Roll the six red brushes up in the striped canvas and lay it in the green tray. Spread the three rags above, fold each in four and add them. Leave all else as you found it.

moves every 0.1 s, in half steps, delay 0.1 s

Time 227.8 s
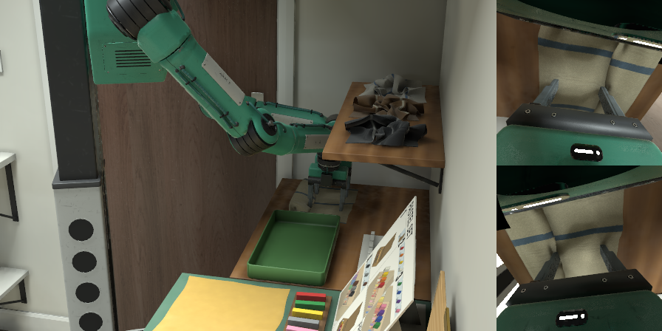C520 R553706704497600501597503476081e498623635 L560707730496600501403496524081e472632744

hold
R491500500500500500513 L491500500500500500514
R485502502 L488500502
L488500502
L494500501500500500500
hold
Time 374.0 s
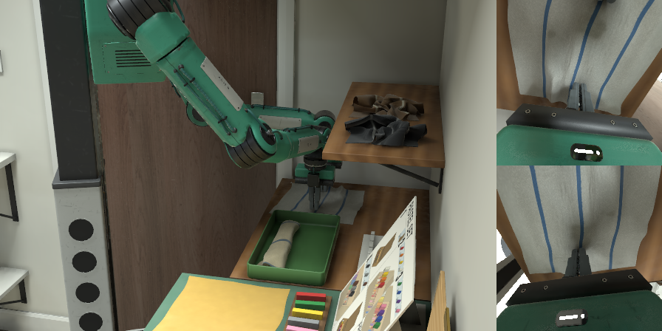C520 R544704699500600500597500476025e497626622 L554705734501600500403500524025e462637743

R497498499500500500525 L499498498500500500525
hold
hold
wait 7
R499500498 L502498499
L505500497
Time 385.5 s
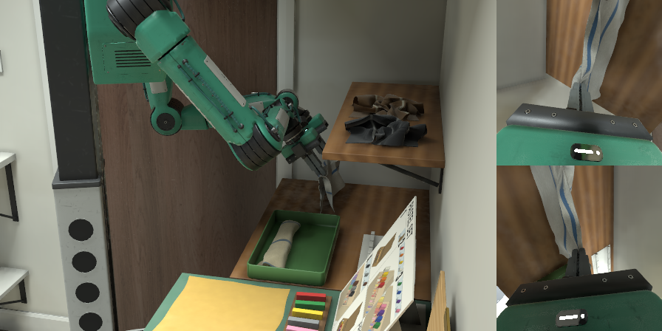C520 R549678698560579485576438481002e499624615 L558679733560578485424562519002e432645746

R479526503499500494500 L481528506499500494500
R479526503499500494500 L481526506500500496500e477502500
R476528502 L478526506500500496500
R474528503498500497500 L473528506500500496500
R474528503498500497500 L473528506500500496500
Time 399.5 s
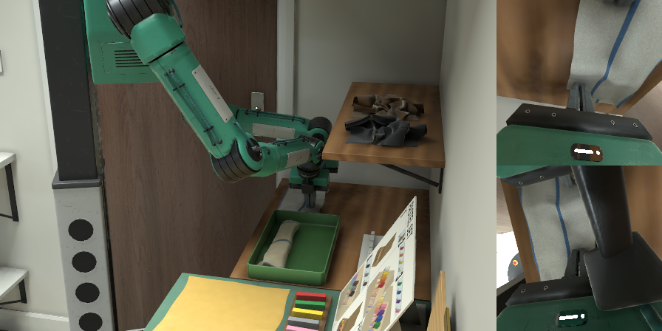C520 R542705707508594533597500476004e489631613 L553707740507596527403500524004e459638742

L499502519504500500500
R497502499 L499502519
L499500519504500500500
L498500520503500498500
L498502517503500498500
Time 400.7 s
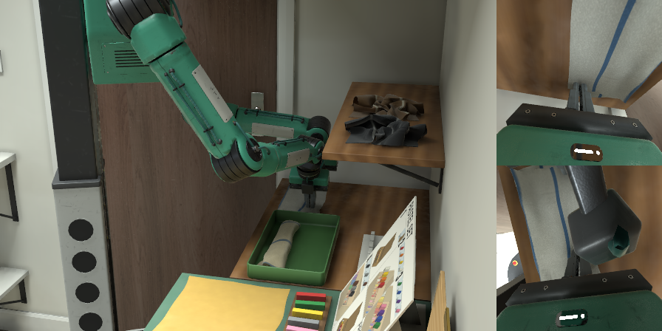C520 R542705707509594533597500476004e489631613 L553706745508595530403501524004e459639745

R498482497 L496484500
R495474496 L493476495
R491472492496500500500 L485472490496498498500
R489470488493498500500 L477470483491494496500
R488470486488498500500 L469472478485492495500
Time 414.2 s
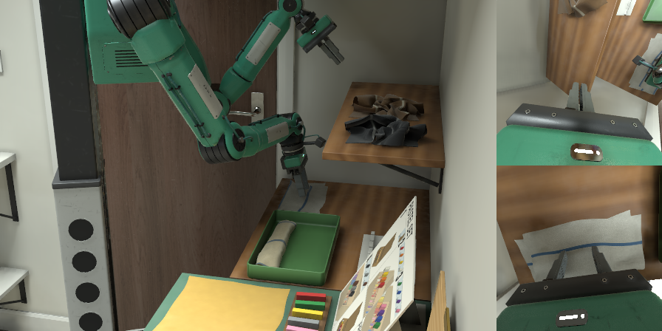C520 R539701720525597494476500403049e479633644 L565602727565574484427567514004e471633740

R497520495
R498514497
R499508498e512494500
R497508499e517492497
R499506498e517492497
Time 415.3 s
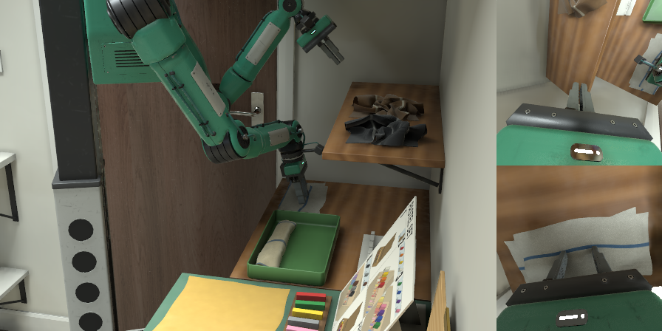C520 R539705720525597494476500403049e482632643 L565602727565574484427567514004e471633740

R499502498500500500497
hold
R499502498500500500497
hold
R499502498500500500497
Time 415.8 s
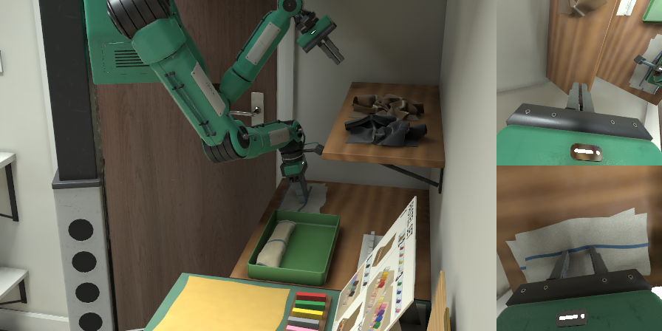C520 R539705720525597494476500403041e482632643 L565602727565574484427567514004e471633740

hold
R496502498500500500497
hold
R499502498500500500497
hold
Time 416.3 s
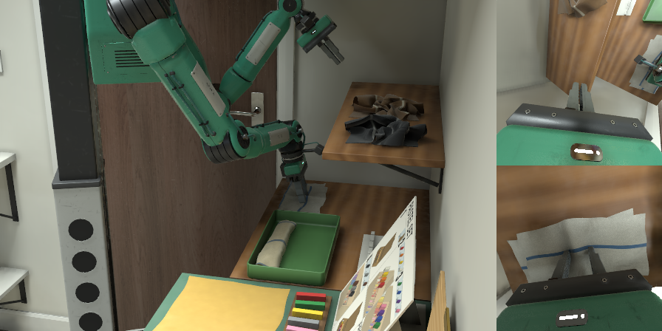C520 R539705720525597494476500403033e482632643 L565602727565574484427567514004e471633740

R499502498500500500497
hold
R497502499500500500497
hold
R496502498500500500497
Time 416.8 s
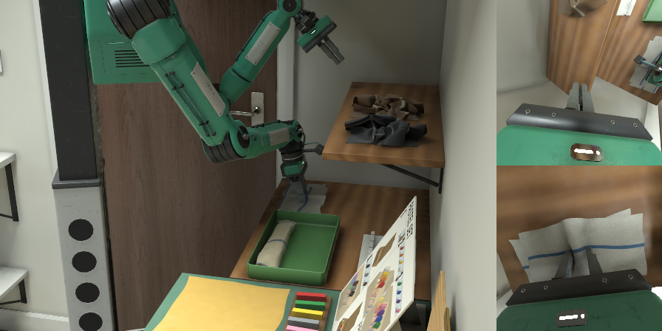C520 R539705720525597494476500403028e482632643 L565602727565574484427567514004e471633740

hold
R498502497500500500497
hold
R499502498500500500497
hold
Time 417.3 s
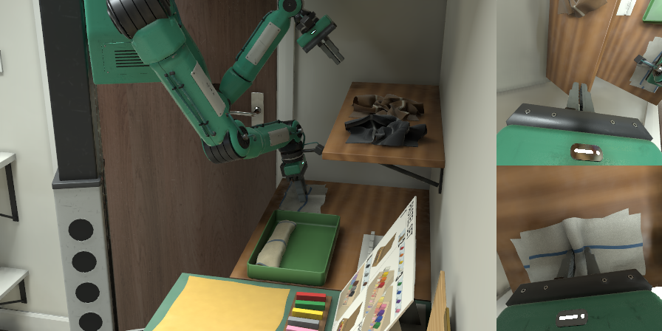C520 R539705720525597494476500403020e482632643 L565602727565574484427567514004e471633740

R497502499500500500497
hold
R497502499500500500497
hold
R498502497500500500497
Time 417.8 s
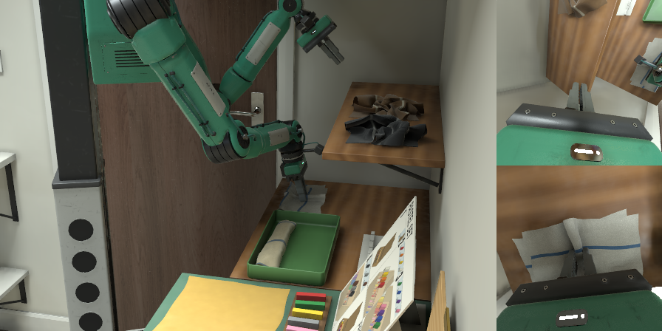C520 R539705720525597494476500403015e482632643 L565602727565574484427567514004e471633740

hold
R499502498500500500497
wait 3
R497502499500500500494
hold
hold
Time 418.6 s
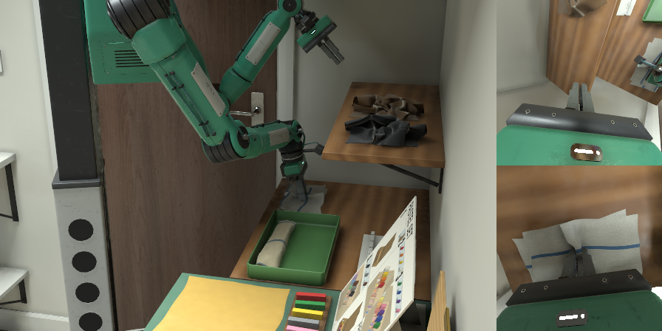C520 R539705720525597493476500403012e482632643 L565602727565574484427567514004e471633740

hold
R499502498500500500495
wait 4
R497496499
R496486498502500499500
R499474498504500500500
R498466497
R498464497502500499500
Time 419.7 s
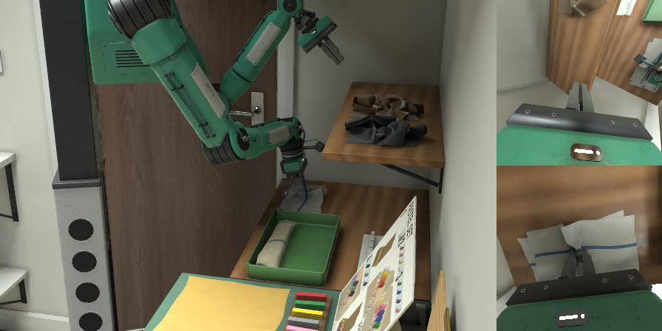C520 R539701719525597495476502403012e482633641 L565602728565574484427567514004e471633740

R498464497503500498500
R498464497
R498462497504500500500
R498462497504500500500
R499464494506500499500e508498482
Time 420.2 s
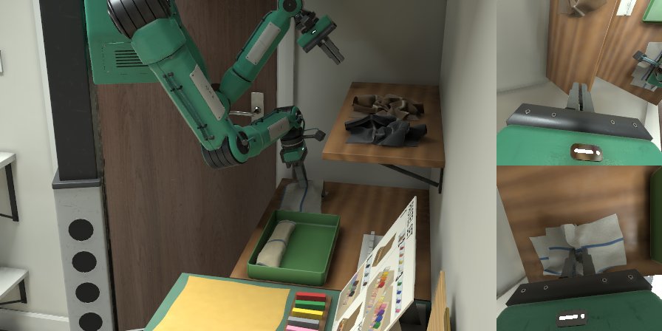C520 R539692719526597499476505403012e481634637 L565602727565574484427567514004e471633740

R499464494506500499500e510498481
R500464493507500500500
R499464494509500500500
R498464492509500500500
R499466489509500500500
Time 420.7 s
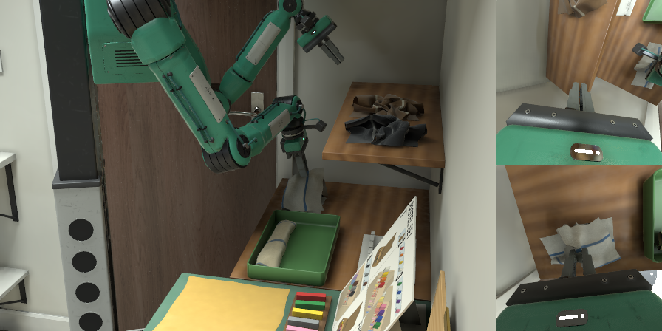C520 R539683717526596505476512404012e482634631 L565602727565574484427567514004e471633740

R499464489509500500500
R498466488507498500500
R498468485507498500500
R499470482507500500500
R499470482507500500500
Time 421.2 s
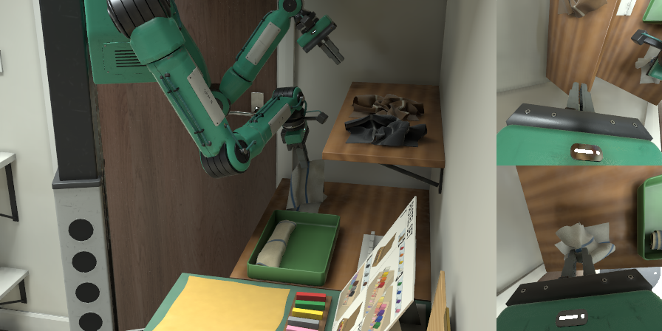C520 R539674714526596513476519405012e481635625 L565602727565574484427567514004e471633740

R500472479506500499500
R499472478508500498500
R499470478509500500500
R499472478507500500500
R499478482504500500500
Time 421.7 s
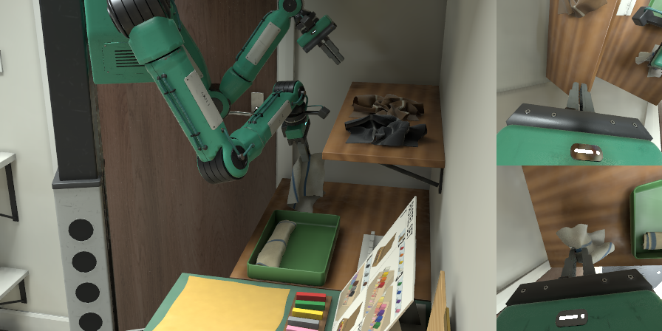C520 R539667709526595520477526406012e480636619 L565602727565574484427567514004e471633740

R499484487503500498500e506498483
hold
hold
R499498498
hold
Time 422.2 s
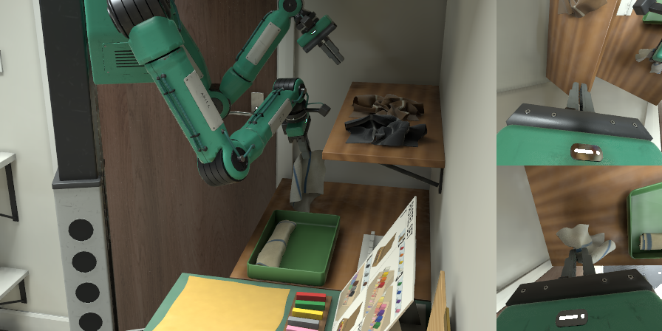C520 R539665707527594521477527407012e481636616 L565602727565574484427567514004e471633740

hold
R497498499
hold
R496498498
hold
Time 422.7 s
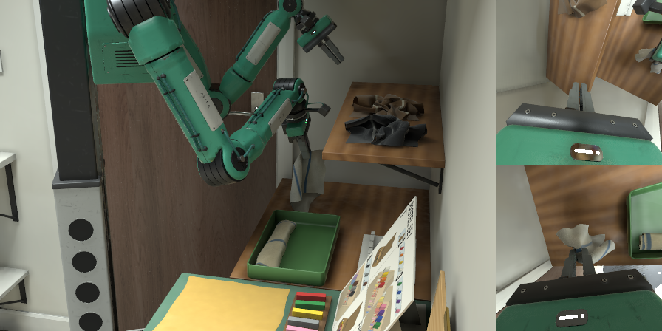C520 R539665707527594521477527407012e481636616 L565602727565574484427567514004e471633740

hold
hold
hold
hold
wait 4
R505500501498502497500
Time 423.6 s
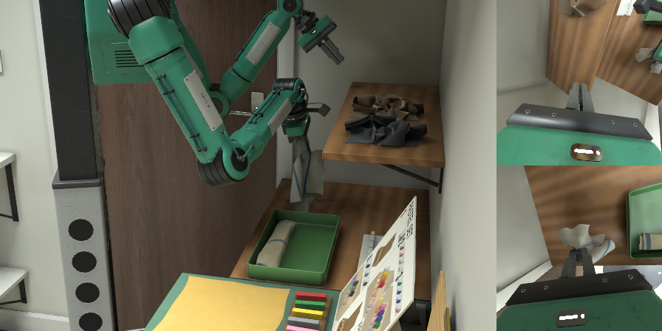C520 R539665706527594521477527407012e481636616 L565602727565574484427567514004e471633740

R516502504495502491500
R526504506492504486500
R534504508488504484500
R535508510487504482500
R534510511487506482500
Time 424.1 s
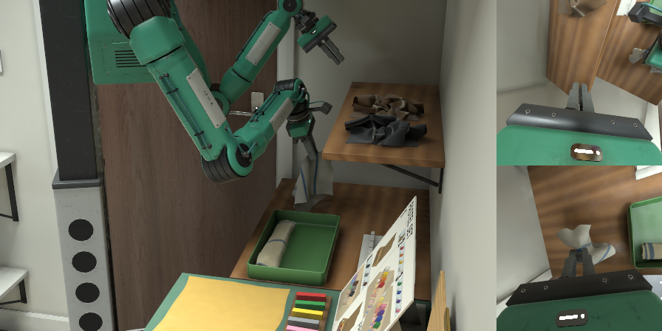C520 R546667708538592513477523405012e484634620 L565602727565574484427567514004e471633740

R529514511488504486500
R523518512488502491500
R520522511489502493500
R517524513490502494500
R510528513489500497500
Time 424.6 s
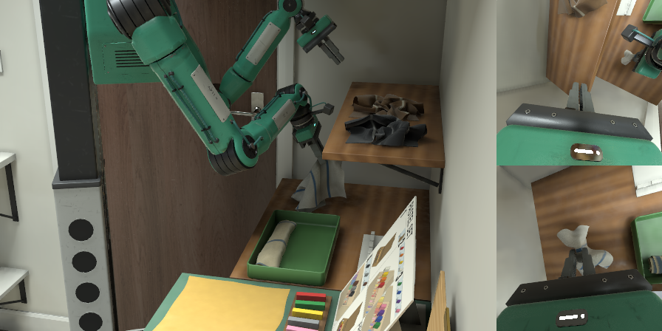C520 R553672712547588502476514404012e487632628 L565602727565574484427567514004e471633740

R502530512490500499500
R495532512494500501500
R491532508496500505500e503494517
R485532506496500505500
R482530505496500505500
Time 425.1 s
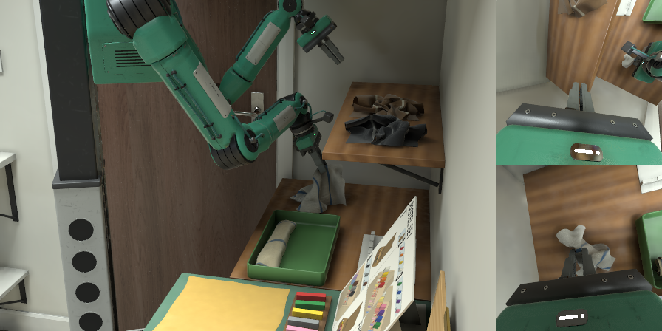C520 R552681715545589496476508403012e487631633 L565602727565574484427567514004e471633740

R481532506497500506500
R481532506499498505500
R478532506499498505500
R477530504497500506500
R477530504498500508500
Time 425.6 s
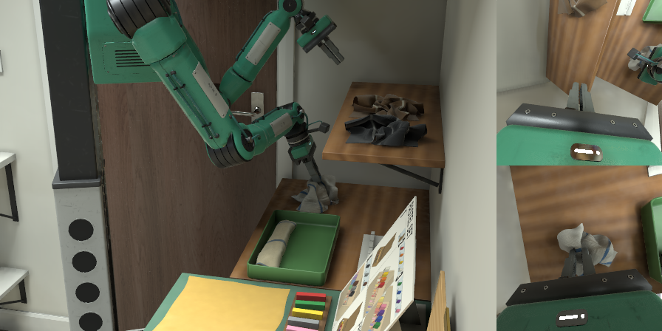C520 R547690717540591493476504403012e484632637 L565602727565574484427567514004e471633740

R478530506500500507500
R478530506500500507500
R477528504500500507500
R474528503500500509500
R475528505500500509500
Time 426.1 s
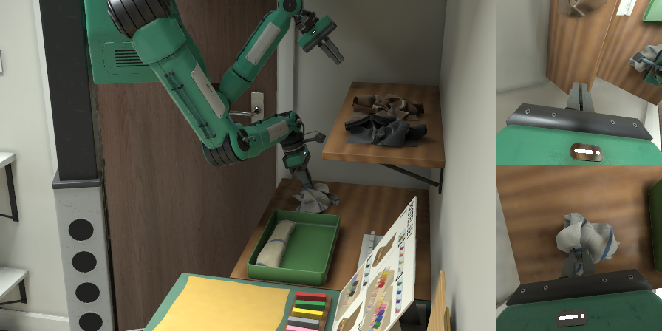C520 R542698718533594493476501403012e481633640 L565602727565574484427567514004e471633740

R480524505500500507500
R485516502e504498507
R491508500501500502500
hold
hold
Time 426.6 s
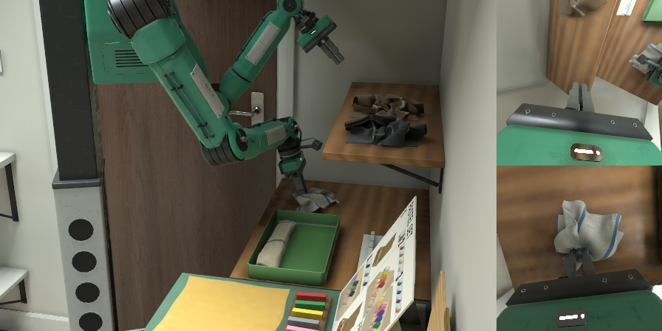C520 R539702719530595493476500403012e481633641 L565602727565574484427567514004e471633740

hold
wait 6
R499498498500500500518
hold
hold
hold
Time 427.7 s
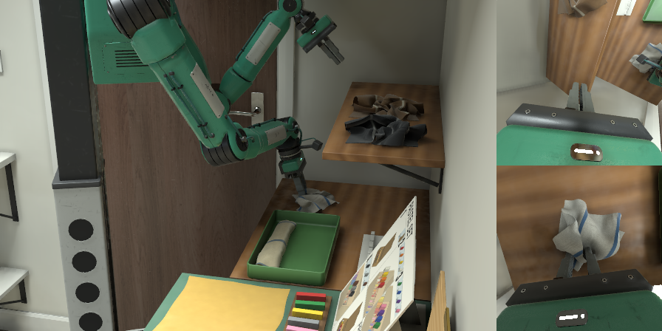C520 R539702719530595493476500403030e481633641 L565602727565574484427567514004e471633740

hold
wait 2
R496486498
R495470496
R494454494
R496444493
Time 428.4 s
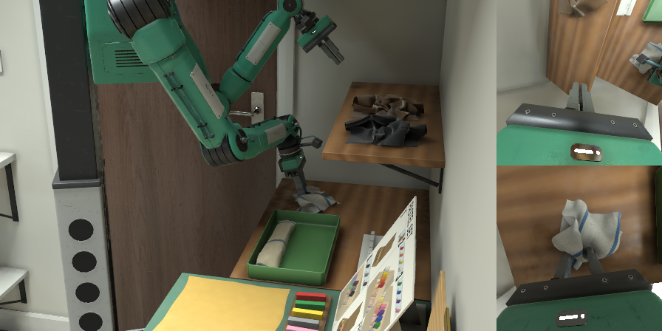C520 R538698718530595493476500403030e481633639 L565602728565574484427567514004e471633740

R496448484500494500500
R495456475498488501500
R494468469499480503500
R496476468499474503500
R497482463499472503500
